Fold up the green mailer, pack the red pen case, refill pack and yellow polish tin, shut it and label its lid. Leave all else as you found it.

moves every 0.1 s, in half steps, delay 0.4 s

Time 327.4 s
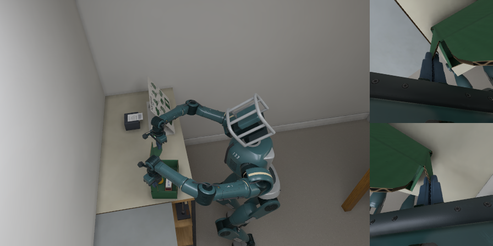C544 R449820526492600496437498578002e500786582 L449822459493600503563502577002e515772416

R521510485493552518500 L519510515509448522500
R523514487491546524500 L521512513509452528500e527474477
R528522491491536534500 L526520509510464538500
R534530495494524542500 L530528503508476546500
R536538499496514548500 L532534499504486552500
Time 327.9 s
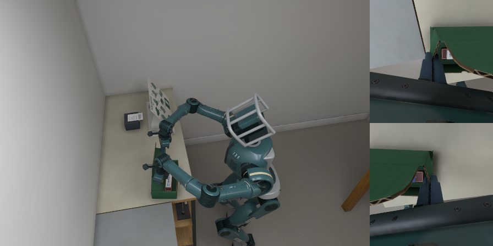C544 R453821522481598499476497597002e502785585 L453823463482598502526503597002e519768411

R534542503498506550500 L532538497502492554500
R530546505498502552500 L528542495500496554500
R526544503498502550500 L524542497500498552500
R518528503497502532500 L514528497501498534500
R508512502
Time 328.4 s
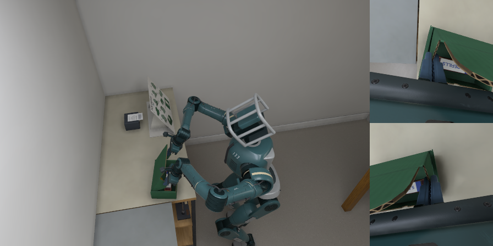C544 R461828519445583501503501600002e504787592 L461830466445584500498499600002e526763403

hold
hold
L496500496500498500522
hold
hold
